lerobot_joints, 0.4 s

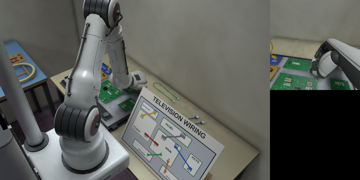R joints -34 38 128 20 -39 52, 538 347 48, 8 52 -85, 99 -15 0, 7, tips 25 47 155, 25 88 157, 9 62 106, -14 57 94, -31 55 84. Torso joints 585. Base. Camera -111 -494 967, 47 58 -67, 78 -63 0
{"j1.pos": -33.8, "j2.pos": 38.1, "j3.pos": 127.8, "j4.pos": 20.2, "j5.pos": -38.7, "j6.pos": 52.0, "grip.pos": 5, "thumb_x.pos": 24.5, "thumb_y.pos": 46.5, "thumb_z.pos": 154.6, "index_x.pos": 24.8, "index_y.pos": 87.9, "index_z.pos": 156.7, "middle_x.pos": 9.3, "middle_y.pos": 61.8, "middle_z.pos": 105.6, "ring_x.pos": -13.8, "ring_y.pos": 57.0, "ring_z.pos": 93.9, "little_x.pos": -30.5, "little_y.pos": 55.3, "little_z.pos": 84.5, "t1.pos": 584.7, "forward.pos": 0.0, "left.pos": 0.0, "turn_left.pos": 0.0}

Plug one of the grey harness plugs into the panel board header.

{"j1.pos": -32.5, "j2.pos": 37.8, "j3.pos": 126.6, "j4.pos": 15.2, "j5.pos": -34.3, "j6.pos": 54.0, "grip.pos": 6, "thumb_x.pos": 24.5, "thumb_y.pos": 44.2, "thumb_z.pos": 154.7, "index_x.pos": 24.9, "index_y.pos": 88.5, "index_z.pos": 156.8, "middle_x.pos": 9.2, "middle_y.pos": 62.0, "middle_z.pos": 106.0, "ring_x.pos": -13.9, "ring_y.pos": 57.0, "ring_z.pos": 93.4, "little_x.pos": -30.3, "little_y.pos": 55.1, "little_z.pos": 84.5, "t1.pos": 584.7, "forward.pos": -0.1, "left.pos": 0.2, "turn_left.pos": 0.0}
